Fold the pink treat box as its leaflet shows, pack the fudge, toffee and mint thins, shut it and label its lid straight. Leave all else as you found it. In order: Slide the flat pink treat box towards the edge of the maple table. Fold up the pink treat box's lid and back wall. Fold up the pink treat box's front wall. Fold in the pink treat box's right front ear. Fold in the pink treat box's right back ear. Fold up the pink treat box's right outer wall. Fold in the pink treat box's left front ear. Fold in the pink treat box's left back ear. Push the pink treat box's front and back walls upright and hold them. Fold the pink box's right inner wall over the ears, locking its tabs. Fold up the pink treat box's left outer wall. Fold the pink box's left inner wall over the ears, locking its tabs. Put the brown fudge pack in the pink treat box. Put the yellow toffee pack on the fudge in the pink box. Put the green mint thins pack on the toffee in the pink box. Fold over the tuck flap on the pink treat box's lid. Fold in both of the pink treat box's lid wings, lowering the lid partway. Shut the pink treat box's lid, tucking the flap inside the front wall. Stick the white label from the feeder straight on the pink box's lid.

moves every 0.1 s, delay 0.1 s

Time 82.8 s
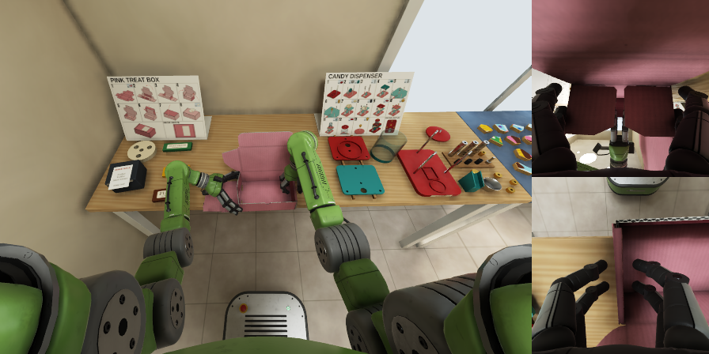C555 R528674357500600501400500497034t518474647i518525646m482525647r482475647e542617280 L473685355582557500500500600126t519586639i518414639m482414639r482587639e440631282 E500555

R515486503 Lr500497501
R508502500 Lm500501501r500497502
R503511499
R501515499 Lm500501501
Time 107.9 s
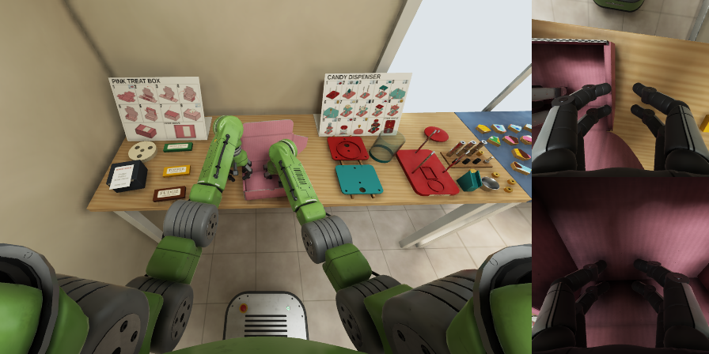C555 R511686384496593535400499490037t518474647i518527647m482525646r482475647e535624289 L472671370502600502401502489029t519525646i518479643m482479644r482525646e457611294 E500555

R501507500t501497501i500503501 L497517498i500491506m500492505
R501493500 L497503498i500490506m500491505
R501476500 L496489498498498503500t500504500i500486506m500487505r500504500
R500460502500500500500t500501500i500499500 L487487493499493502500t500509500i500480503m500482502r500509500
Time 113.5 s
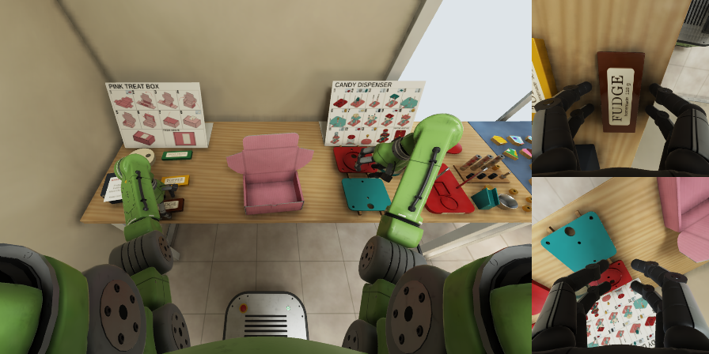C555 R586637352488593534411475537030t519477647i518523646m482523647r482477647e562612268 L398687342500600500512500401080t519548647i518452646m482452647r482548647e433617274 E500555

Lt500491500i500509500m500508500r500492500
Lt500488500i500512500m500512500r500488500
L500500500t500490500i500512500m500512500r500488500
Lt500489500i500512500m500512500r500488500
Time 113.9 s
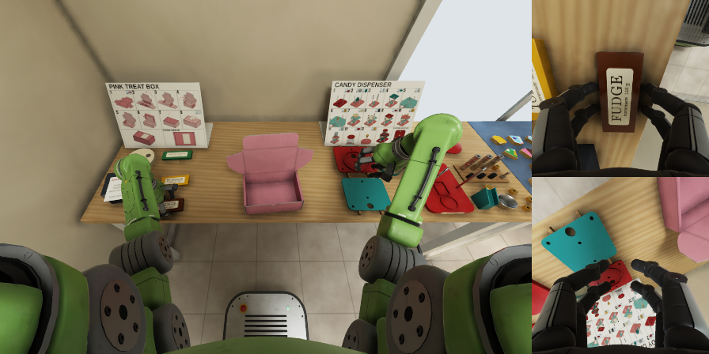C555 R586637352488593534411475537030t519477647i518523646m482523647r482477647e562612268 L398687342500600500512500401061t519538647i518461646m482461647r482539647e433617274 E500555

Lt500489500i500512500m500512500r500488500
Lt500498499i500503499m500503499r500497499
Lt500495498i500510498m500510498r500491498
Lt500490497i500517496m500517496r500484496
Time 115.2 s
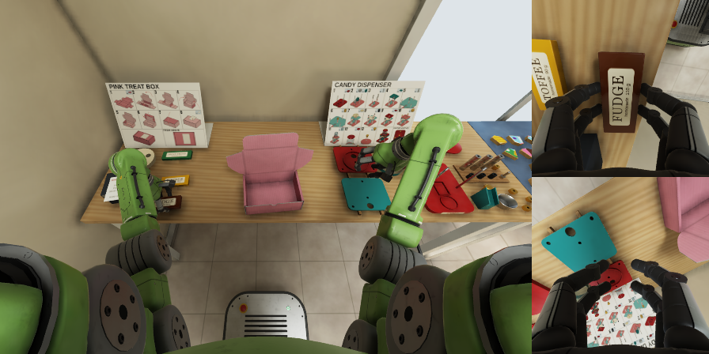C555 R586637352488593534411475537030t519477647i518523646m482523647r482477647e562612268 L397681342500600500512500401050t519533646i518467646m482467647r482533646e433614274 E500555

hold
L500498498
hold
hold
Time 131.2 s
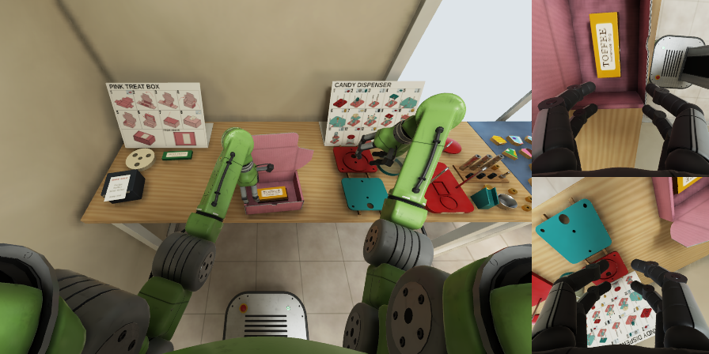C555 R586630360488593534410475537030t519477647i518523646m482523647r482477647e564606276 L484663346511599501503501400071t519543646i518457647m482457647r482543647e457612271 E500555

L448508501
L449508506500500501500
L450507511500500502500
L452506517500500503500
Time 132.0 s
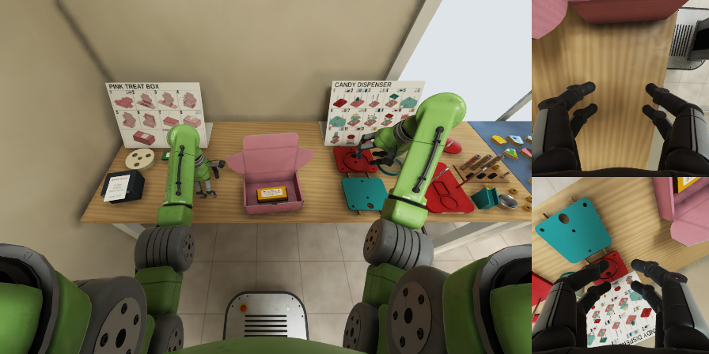C555 R586630360488593534410475537030t519477647i518523646m482523647r482477647e564606276 L443668356509600500501500400071t519543646i518457647m482457647r482543647e446612280 E500555

L473493542501498506500
L477491544501498506500
L481490542501499505500
L489492527501499503500
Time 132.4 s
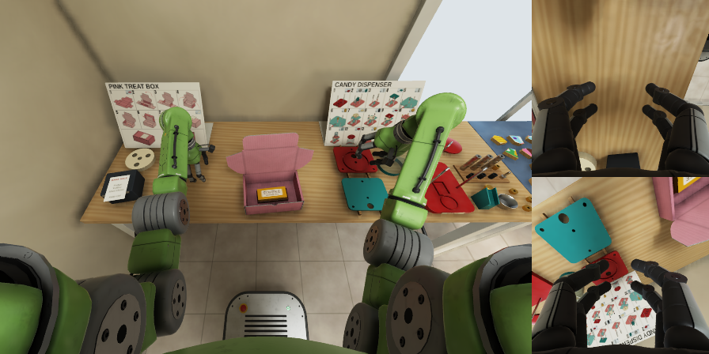C555 R586630359488593534410475537030t519477647i518523646m482523647r482477647e564606275 L431667374502600499504499400071t519543646i518457647m482457647r482543647e441606297 E500555

L497496510
L501498500
hold
hold
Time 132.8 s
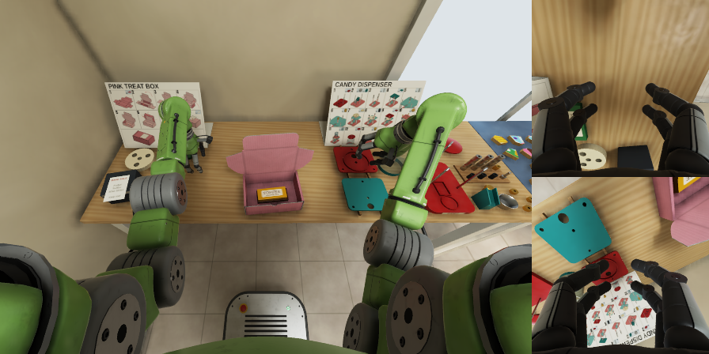C556 R586630359488593534410475537030t519477647i518523646m482523647r482477647e564606275 L428665381500600500505500400071t519543646i518457647m482457647r482543647e440602304 E500555

hold
L501500500
R499500501 L501500501
L501500500
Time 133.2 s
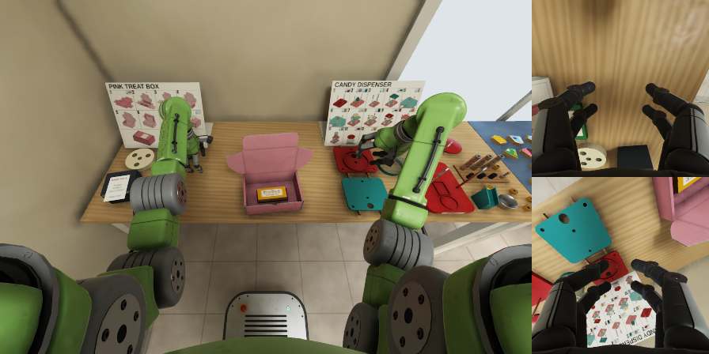C555 R586630359488593534410475537030t519477647i518523646m482523647r482477647e564606275 L429665381500600500505500400071t519543646i518457647m482457647r482543647e440602304 E500555

hold
hold
hold
B503503500
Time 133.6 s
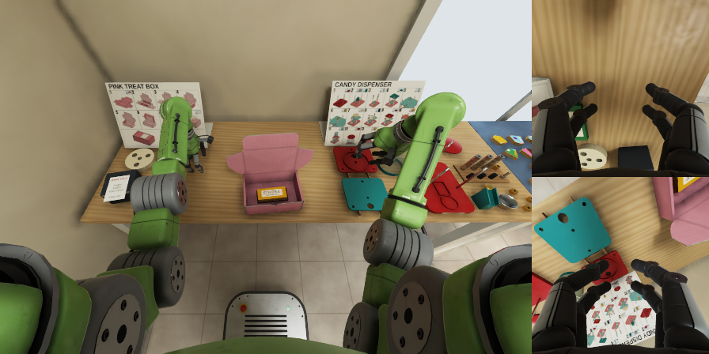C555 R586630360488593534410475537030t519477647i518523646m482523647r482477647e564606275 L429665381500600500505500400071t519543646i518457647m482457647r482543647e440602304 E500555

B509511500
B518522500
Le501506500 B526533500
R493499503 B533542500
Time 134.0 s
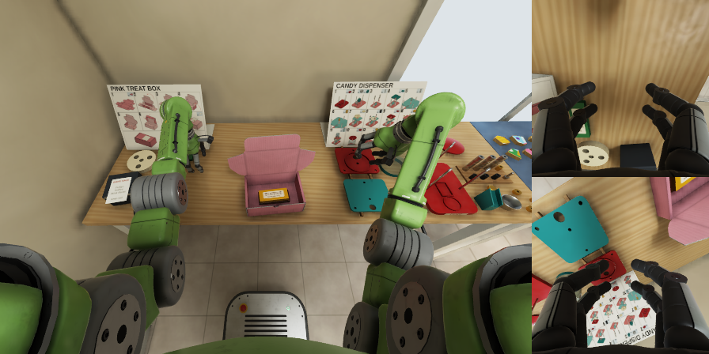C555 R585630361487593535411474536030t519477647i518523646m482523647r482477647e562606278 L428664382499600501505501400071t519543646i518457647m482457647r482543647e438602307 E500555

B537547500
B538548500
B535545500
B530539500
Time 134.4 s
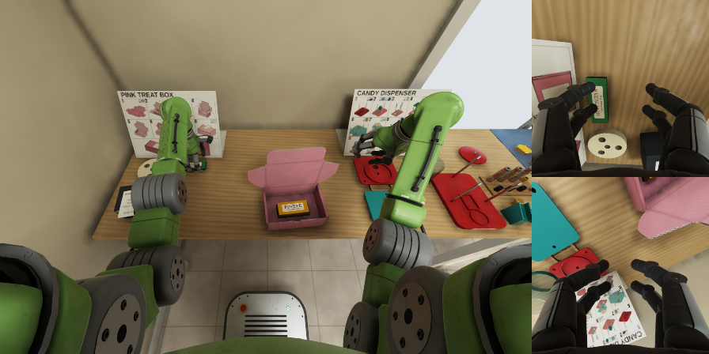C556 R585630360488593534410475537030t519477647i518523646m482523647r482477647e565606275 L429666381500600500505500400071t519543646i518457647m482457647r482543647e441602304 E500555

Le501504500 B524530500
B516519500
B507508500
hold
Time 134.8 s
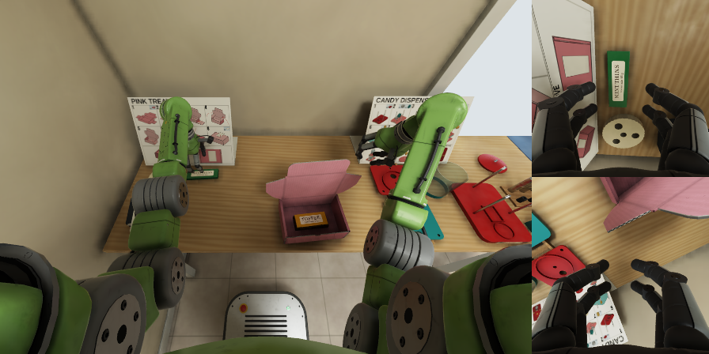C556 R587629359488593534410475537030t519477647i518523646m482523647r482477647e566606274 L430665380500600500505500400071t519543646i518457647m482457647r482543647e442603303 E500555

hold
hold
hold
hold
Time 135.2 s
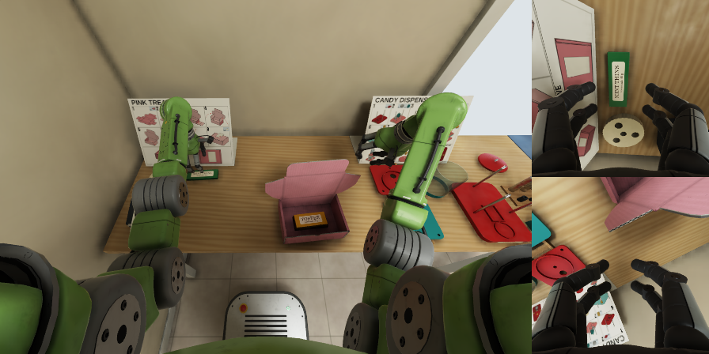C555 R585630359487593534410474537030t519477647i518523646m482523647r482477647e563606276 L429664381500600500505501400071t519543646i518457647m482457647r482543647e439603305 E500555

L494517502
L493529502
L495522500
hold
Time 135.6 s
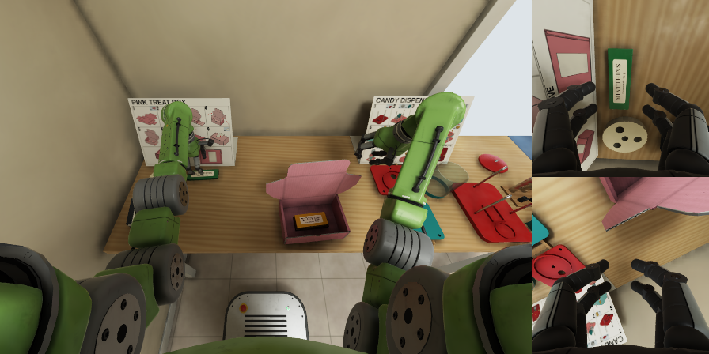C555 R586630360488593534410475537030t519477647i518523646m482523647r482477647e565606275 L428671382500600500505500400071t519543646i518457647m482457647r482543647e440605305 E500555

hold
hold
hold
L500500499
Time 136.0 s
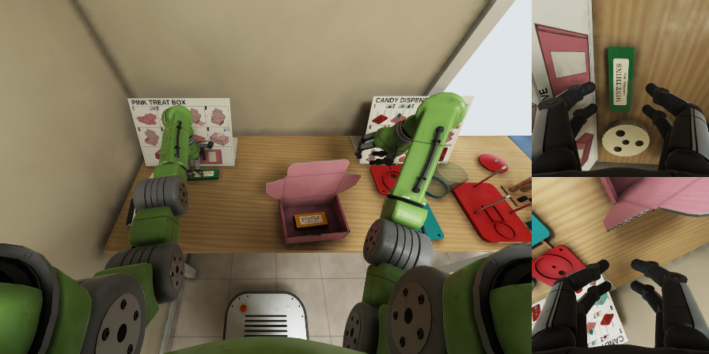C555 R585630360488593534410475537030t519477647i518523646m482523647r482477647e564606275 L427673382500600500505500400071t519543646i518457647m482457647r482543647e439606305 E500555

L500500498
hold
hold
hold
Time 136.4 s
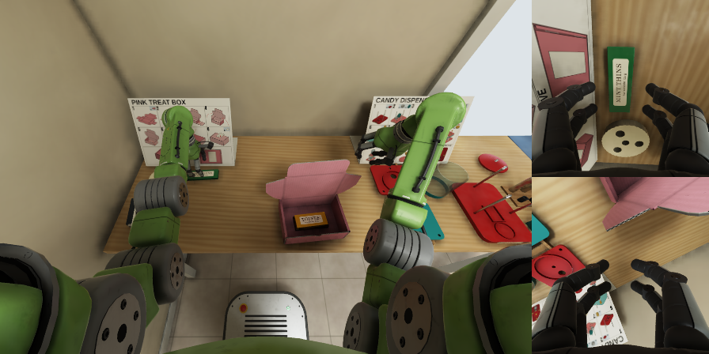C555 R586630359488593534410475537030t519477647i518523646m482523647r482477647e564606275 L427673382500600500505500400071t519543646i518457647m482457647r482543647e439606305 E500555

hold
hold
L500517499t500495500i500505500m500505500r500496500
L500534500t500496500i500506500m500506500r500494500
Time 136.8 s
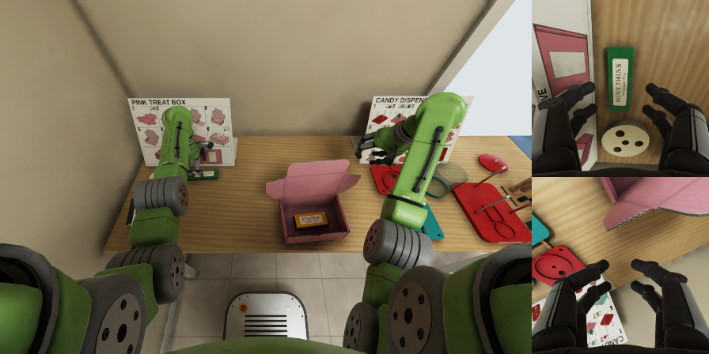C555 R586630360488593534410475537030t519477647i518523646m482523647r482477647e564606276 L427676382500600500505500400069t519542646i518457647m482457647r482542647e439607305 E500555

L500537499t500498500i500502500m500502500r500498500
L500528500t500498500i500503500m500503500r500497500
L500516499t500499500i500501500m500501500r500499500
L500505499
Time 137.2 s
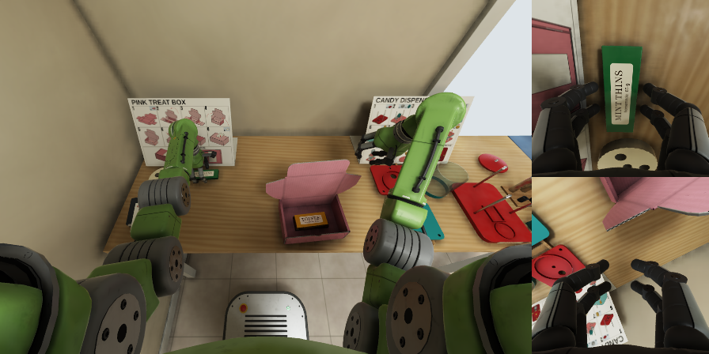C555 R586630359488593534410475537030t519477647i518523646m482523647r482477647e564606275 L427688382500600500505500400062t519539647i518461647m482461646r482539647e439609307 E500555

hold
Lt500497500i500503500m500503500r500497500
Lt500492500i500509500m500508500r500492500
Lt500488500i500512500m500512500r500488500
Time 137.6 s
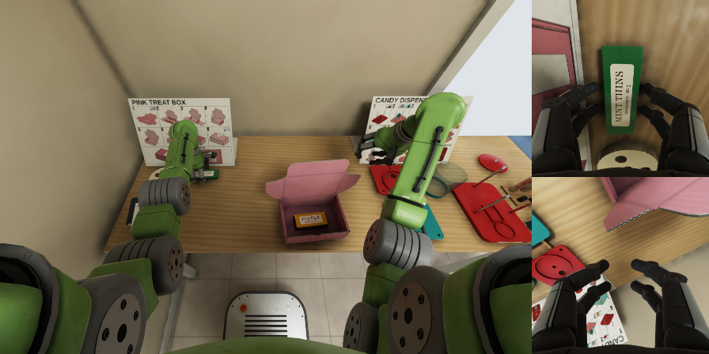C555 R586630360488593534410475537030t519477647i518523646m482523647r482477647e564606276 L427688383500600500505500400059t519537647i518462646m482463647r482538646e439610307 E500555

Lt500488500i500512500m500512500r500488500
Lt500501500i500512500m500511500r500488500
Lt500497499i500504499m500504499r500497499
Lt500492498i500510497m500510497r500491498
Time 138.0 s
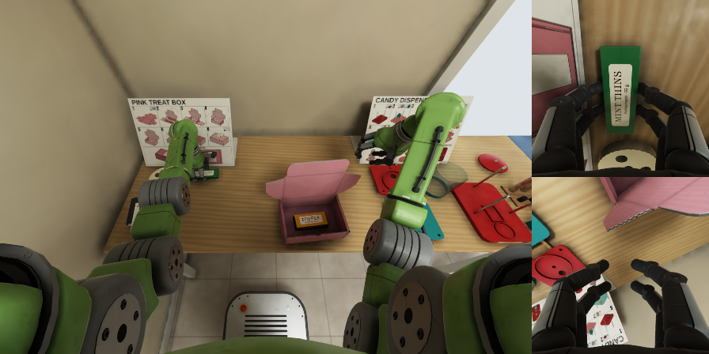C555 R585630360488593534410475537030t519477647i518523646m482523647r482477647e564606276 L427688383500600501505501400045t519531647i518470647m482471647r482531647e439609307 E500555

Lt500486496i500515495m500516495r500484495
L500499497i500517495m500517495r500483495
L500489498
L500479498r500484496
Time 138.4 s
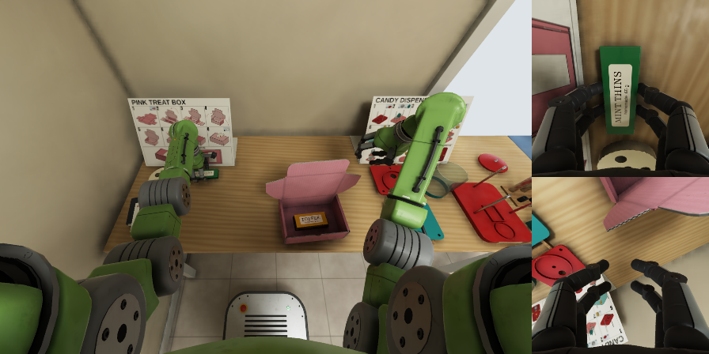C555 R586630360488593534410475537030t519477647i518523646m482523647r482477647e564606275 L427688382500600500505500400042t519528646i518470646m482471646r482530646e439610307 E500555

L500481498
L500491498
hold
hold
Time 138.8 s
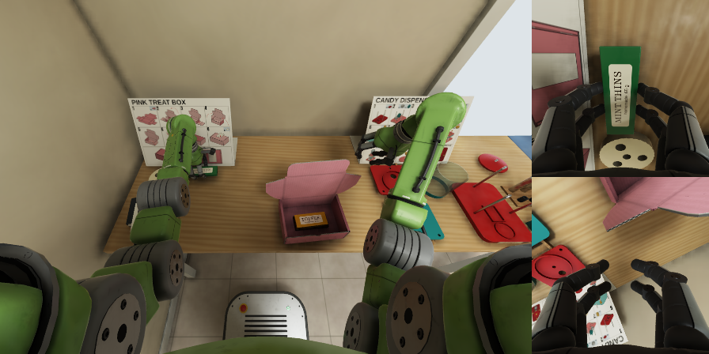C555 R586630359488593534410475537030t519477647i518523646m482523647r482477647e564606275 L427682382500600500505500400042t519528646i518470646m482471646r482530646e439608306 E500555

L515498483499500498500
L530496466498501496500
L537495458498501496500
L537492458498501497500
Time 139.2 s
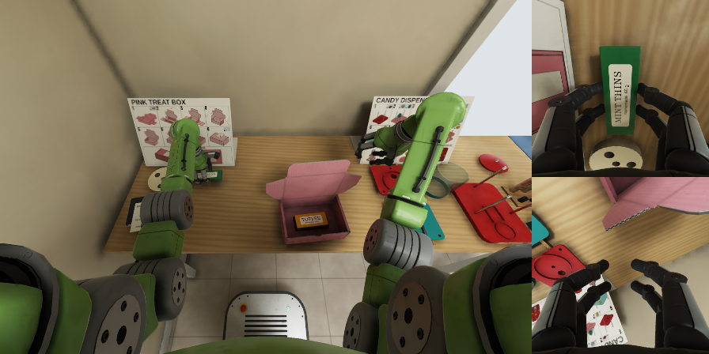C556 R586630359488593534410475537030t519477647i518523646m482523647r482477647e564606275 L435681373503600499504499400042t519528646i518470646m482471646r482530646e442612299 E500555

L537492458498501497500e514512465
L537492459498501497500
L537492460
L537491461498500498500
